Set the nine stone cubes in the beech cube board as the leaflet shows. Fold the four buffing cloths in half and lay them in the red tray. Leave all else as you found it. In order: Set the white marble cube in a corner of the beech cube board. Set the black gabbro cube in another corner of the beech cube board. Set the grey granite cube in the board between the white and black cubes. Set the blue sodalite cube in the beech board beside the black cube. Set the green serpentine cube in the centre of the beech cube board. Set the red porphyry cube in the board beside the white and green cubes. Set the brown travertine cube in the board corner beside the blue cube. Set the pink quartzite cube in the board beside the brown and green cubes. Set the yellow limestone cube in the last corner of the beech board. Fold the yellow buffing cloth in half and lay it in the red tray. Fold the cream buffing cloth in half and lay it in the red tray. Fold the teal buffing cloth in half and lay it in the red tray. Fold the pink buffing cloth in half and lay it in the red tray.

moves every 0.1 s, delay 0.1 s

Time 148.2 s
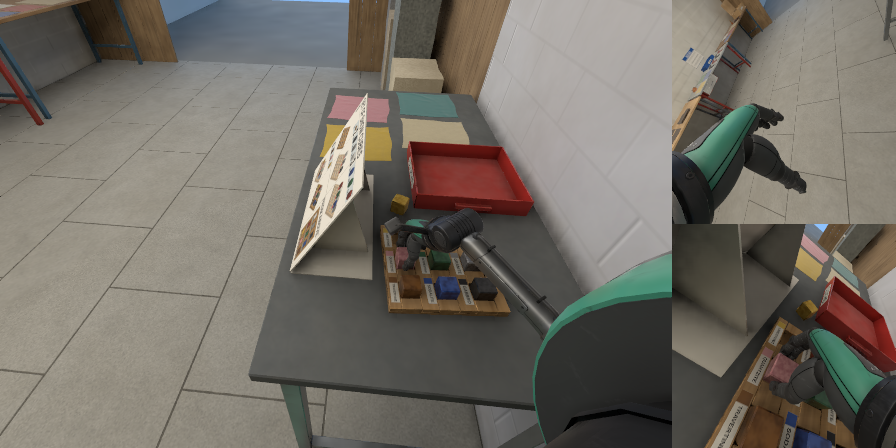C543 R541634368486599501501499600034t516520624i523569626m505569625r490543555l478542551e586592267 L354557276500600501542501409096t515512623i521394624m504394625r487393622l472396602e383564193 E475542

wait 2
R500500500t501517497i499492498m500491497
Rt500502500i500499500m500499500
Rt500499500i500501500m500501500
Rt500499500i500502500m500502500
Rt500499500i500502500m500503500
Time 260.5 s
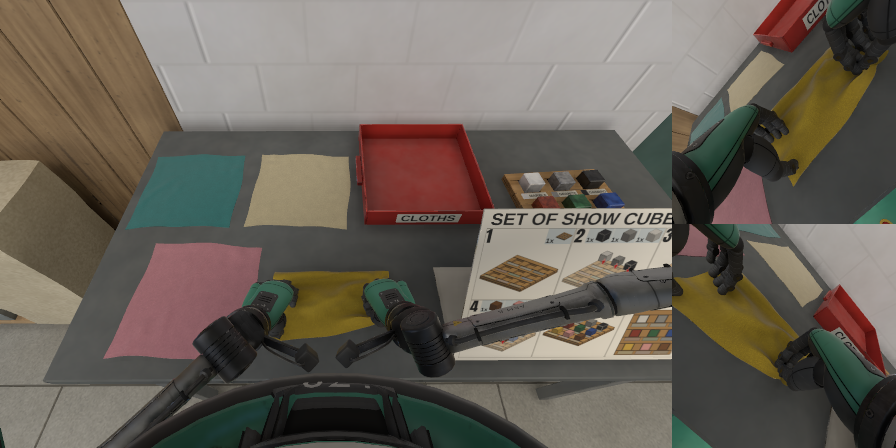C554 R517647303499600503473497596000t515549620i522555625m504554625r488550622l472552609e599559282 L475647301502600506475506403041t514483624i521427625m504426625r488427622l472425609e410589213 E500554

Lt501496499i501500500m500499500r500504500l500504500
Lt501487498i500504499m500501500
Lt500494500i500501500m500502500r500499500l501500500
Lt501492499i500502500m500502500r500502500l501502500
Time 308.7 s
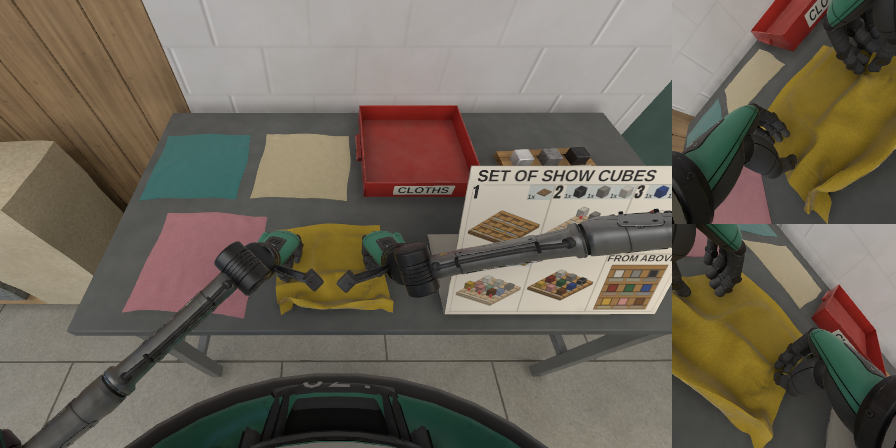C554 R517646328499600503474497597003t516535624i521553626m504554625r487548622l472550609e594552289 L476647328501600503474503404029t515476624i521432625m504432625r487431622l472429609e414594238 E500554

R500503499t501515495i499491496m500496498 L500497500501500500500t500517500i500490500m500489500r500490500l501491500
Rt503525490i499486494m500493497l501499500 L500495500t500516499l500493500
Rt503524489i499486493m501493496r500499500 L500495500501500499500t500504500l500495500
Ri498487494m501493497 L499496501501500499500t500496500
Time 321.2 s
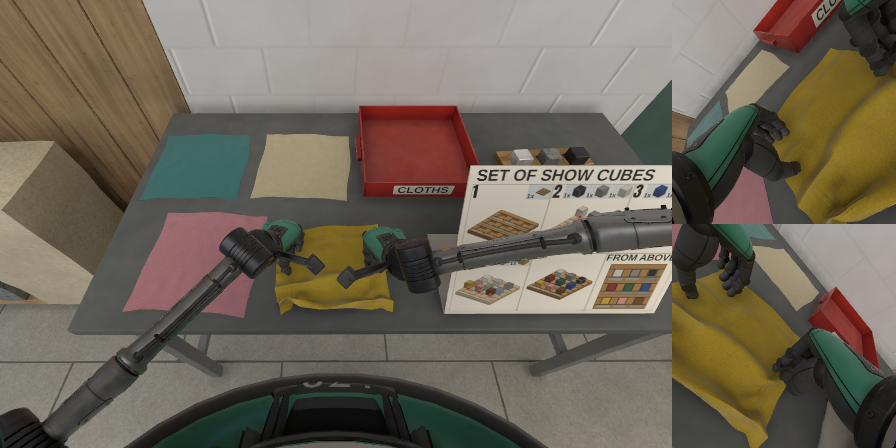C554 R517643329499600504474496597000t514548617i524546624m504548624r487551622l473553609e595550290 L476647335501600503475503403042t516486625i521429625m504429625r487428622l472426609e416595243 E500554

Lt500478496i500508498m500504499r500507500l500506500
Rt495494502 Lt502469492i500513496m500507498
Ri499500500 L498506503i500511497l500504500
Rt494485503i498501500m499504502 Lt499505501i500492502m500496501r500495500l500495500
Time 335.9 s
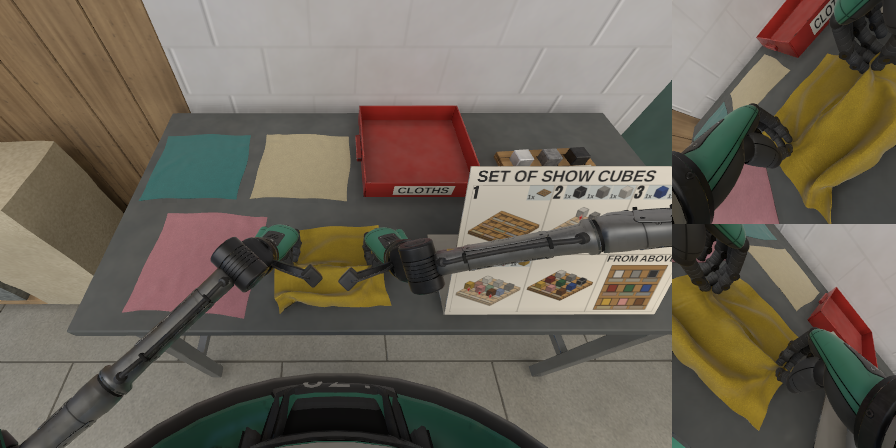C554 R518641328500600503473497596000t515542623i521556625m504556624r487552622l472554610e597549288 L476643329501600506474506404000t516458623i521443625m504444625r487448622l473446609e413594238 E500554

R500483503501501500500e503490502 L501482499
R499482503501500500500e503489502 L500481500500499501500
R500482502501500500500e504490500 L500481500
R500481502 L500481500
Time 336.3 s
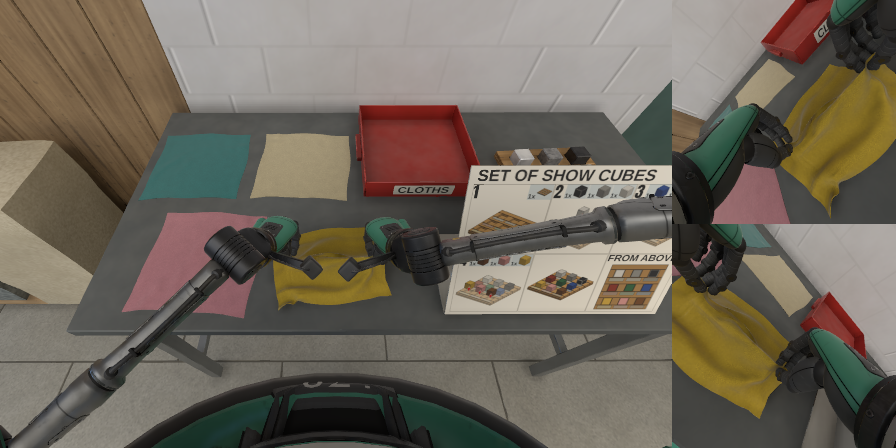C554 R518635329500600505474495596000t515542623i521556625m504556624r487552622l472554610e598545289 L476636329501600506474506404000t516458623i521443625m504444625r487448622l473446609e412593239 E500554

R500481502501500500500 L500481501
R500482502 L500481502i499504499
R500482503 L500481503501500500500
R500482503 L500481503
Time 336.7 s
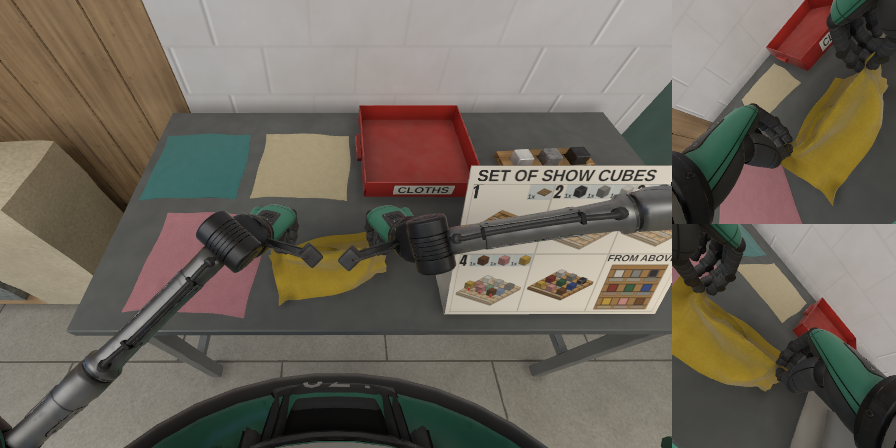C554 R518626330499600506474494596000t515542623i521556625m504556624r487552622l472554610e601541288 L476627329500600506475506403000t516458623i521443625m504444625r487448622l473446609e412593241 E500554

R500482504501500500500 L500482504t500495498r500501500
R500483504e500490501 L501482505501500500500
R500483505501500500500e501489501 L501482505
R500483507502500500500e500490501 L500483506502501500500
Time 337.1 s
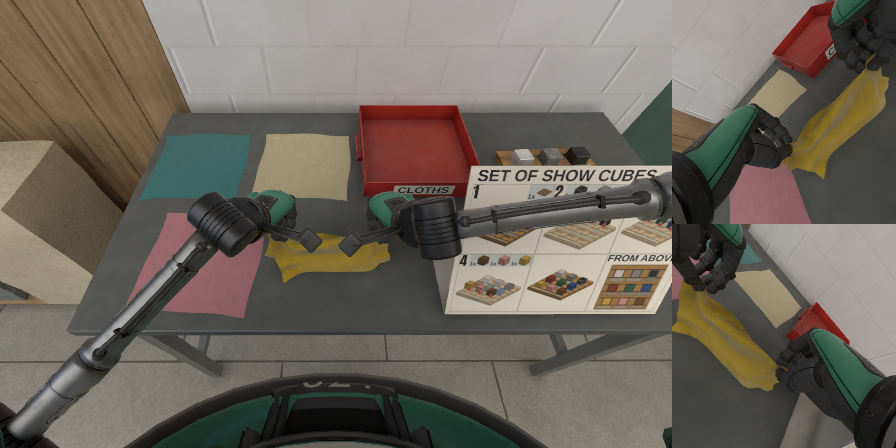C554 R518618331500600507474493596000t515542623i521556625m504556624r487552622l472554610e602537288 L476619331500600507475507403000t515458623i521443625m504444625r487448622l473446609e412592244 E500554

R500484508e501492500 L499483508
R499484509501500500500 L499483509501500500500
R500486509501500500500 L500485509
R500489507 L501489507501500500500
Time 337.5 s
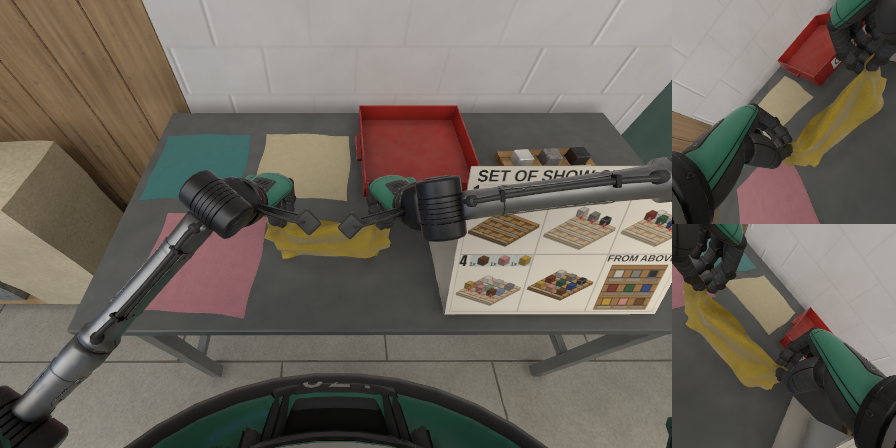C554 R518611335500600510474491596000t515542623i521556625m504556624r487552622l472554610e603534288 L476611334500600509474509404000t515458623i521443625m504444625r487449622l473446609e413592248 E500554

R500493505 L500493505
R500496502 L500496502
hold
hold
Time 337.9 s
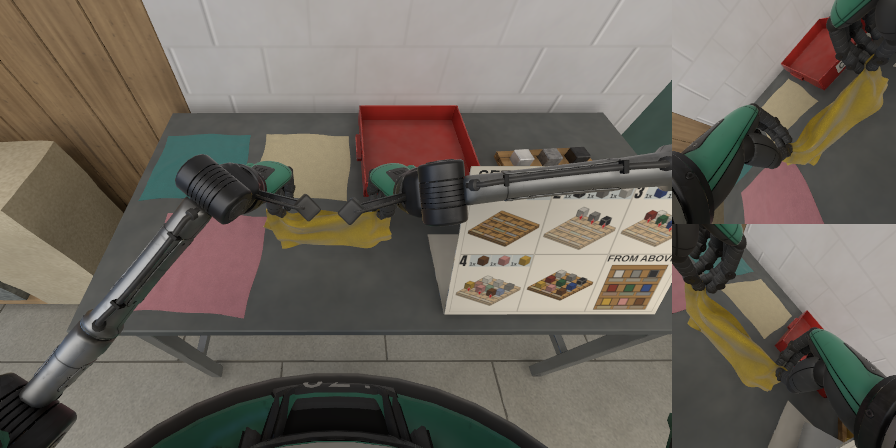C554 R518608337500599510474490596000t515542623i521556625m504556624r487552622l472554610e603532288 L476608337500599510474510404000t515458623i521443625m504444625r487449622l473446609e414592251 E500554

hold
hold
hold
hold
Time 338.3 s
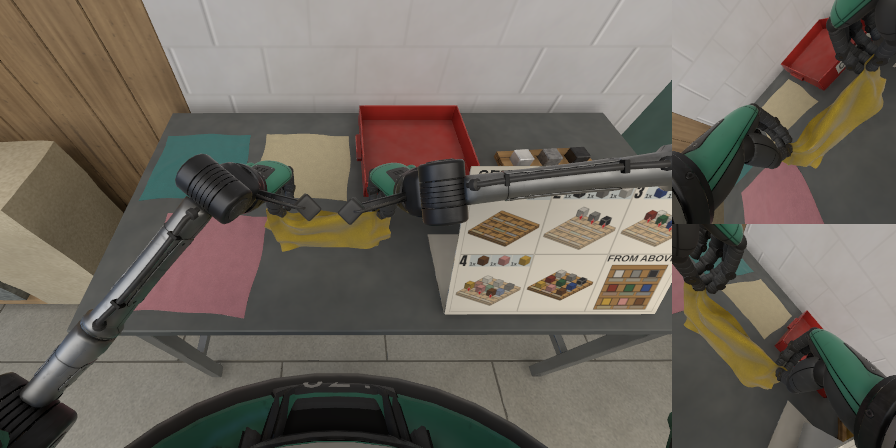C554 R518608337500599510474490596000t515542623i521556625m504556624r487552622l472554610e603532288 L476608337500599510474510404000t515458623i521443625m504444625r487449622l473446609e414592251 E500554

hold
hold
hold
R500500500
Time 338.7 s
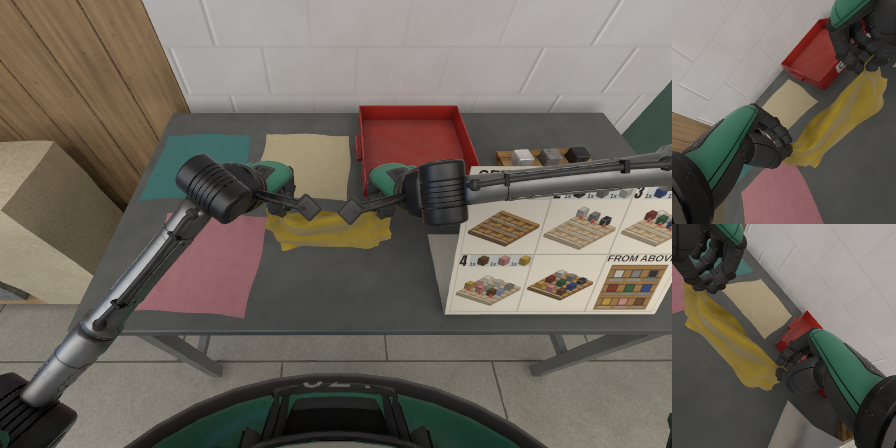C554 R518608337500599510474490596000t515542623i521556625m504556624r487552622l472554610e603532288 L476608337500599510474510404000t515458623i521443625m504444625r487449622l473446609e414592251 E500554

hold
hold
hold
R500498511502500500500 L500498511502500500500
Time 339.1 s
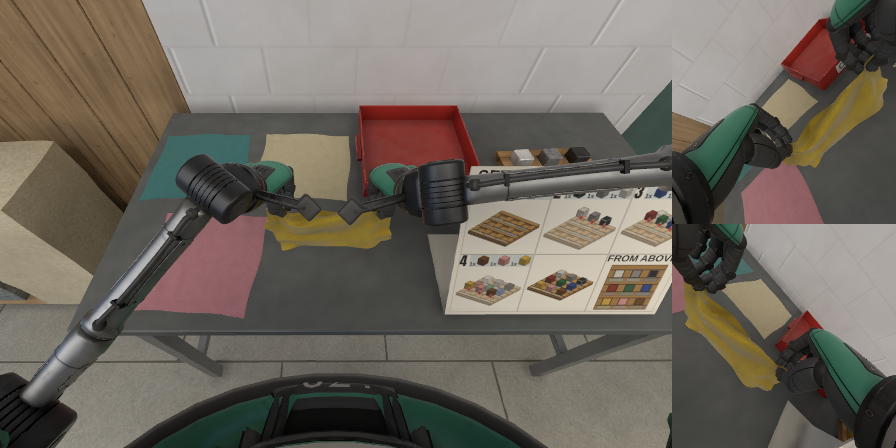C554 R518608337499599510474490596000t515542623i521556625m504556624r487552622l472554610e603532288 L476608337500599510474510404000t515458623i521443625m504444625r487449622l473446609e414592251 E500554

R500496523503500500500 L500496523503500500500
R500495533504500500500e492496507 L500494533504500500500
R500494540505500499500e490495509 L500493540505500500500
R500492542506500499500e489497509 L500493542505500500500
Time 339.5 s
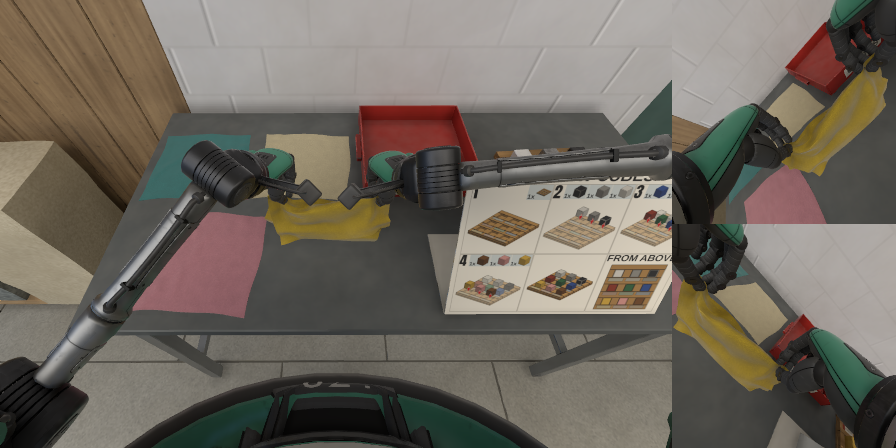C554 R518606346500599514474486596000t515542623i521556625m504556624r487552622l472554610e601531290 L476606346500599514474514404000t515458623i521443625m504444625r487449622l473446609e416591256 E500554

R501492542506500500500e489500508 L499492542506500500500
R501492542506500500500e489499508 L500491542506500500500
R500493542506500500500e487499509 L500492542506500500500
R500493542506500500500e486501509 L500493542506500500500
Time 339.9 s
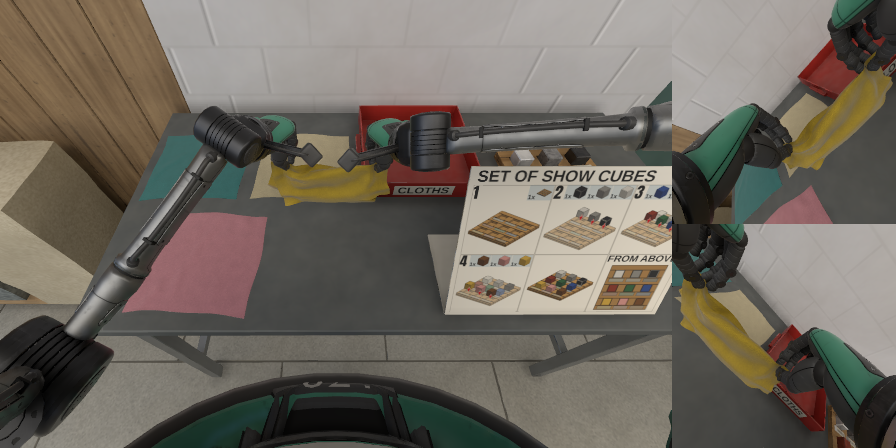C555 R518603362500598521474480594000t515542623i521556625m504556624r487552622l472554610e596530293 L476603362500598521474520406000t515458623i521443625m504444625r487449622l473446609e421588267 E500554

R500492542506500500500e485502509 L500492542506499499500
R500493542506500500500e482502510 L500492542506500499500
R500493540505500500500 L500493540506500500500
R500494532504500500500 L500494532505500500500
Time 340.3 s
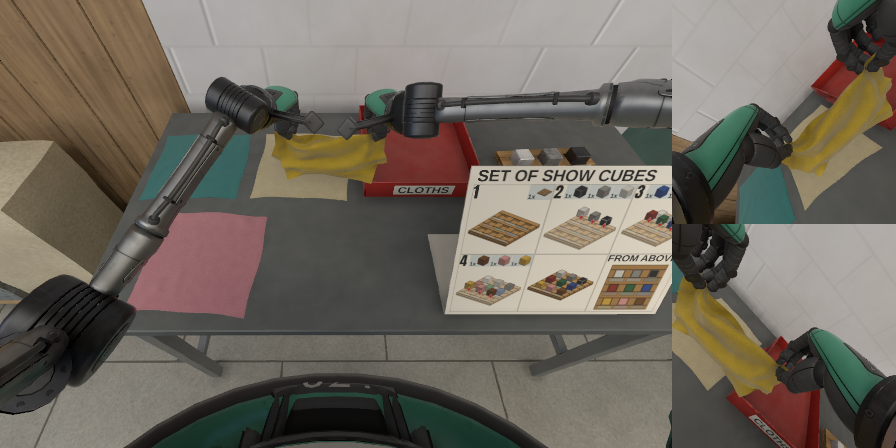C555 R518600381500596529474472592000t515542623i521556625m504556624r487552622l472554610e588531298 L476600381500596528475527407000t515458623i521443625m504444625r487449622l473446609e426583277 E500554

R500496522504500500500 L500496522504500500500
R500497511 L500497511
hold
hold
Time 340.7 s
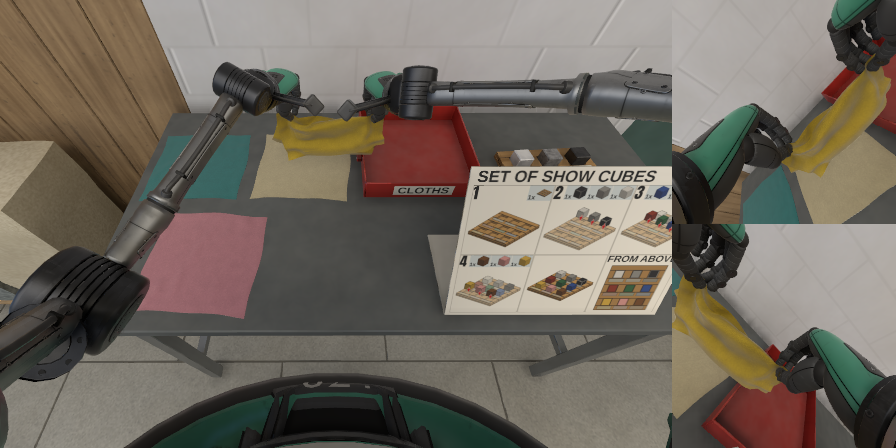C555 R518598394500594534474467591000t515542623i521556625m504556624r487552622l472554610e583532300 L476598394500594534474533409000t515458623i521443625m504444625r487449622l473446609e430579283 E500554

hold
hold
hold
hold
